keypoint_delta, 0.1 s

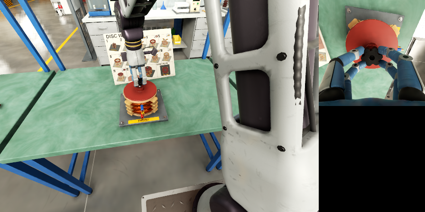R -94 349 498, 0 100 0, 32 0 -95, 27, tips 19 -23 146, 18 20 145, -18 22 146, -18 -20 145. Base. Camera 1374, 0 72 69, 100 0 0

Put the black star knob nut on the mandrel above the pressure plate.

R500503500505500486495500514t500511497i501487495m501486495r501512496 B500500500
